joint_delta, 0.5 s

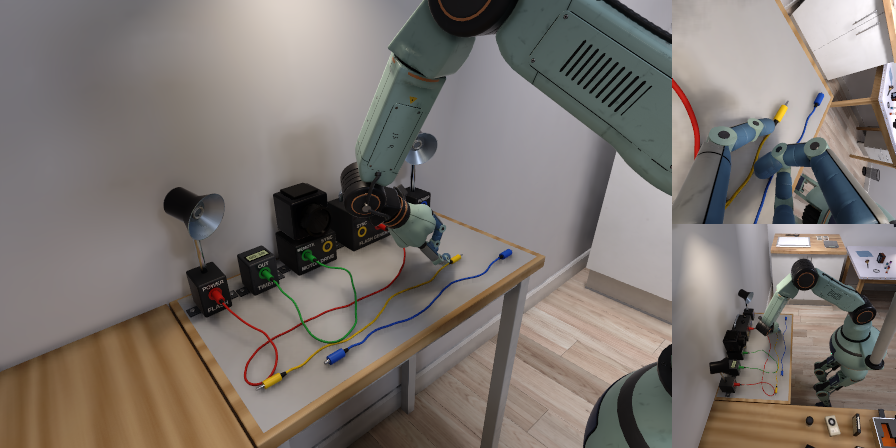R joints -8 43 102 127 -61 31, 440 -105 52, -14 -71 -69, -91 -17 37, 28, tips 0 -21 147, -19 -11 110, -20 11 146. Torso joints 279. Base. Camera -32 488 494, 73 -51 -46, -60 -80 -6

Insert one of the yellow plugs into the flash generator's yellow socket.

R500500500500500500497t500504497i501500486m500501501
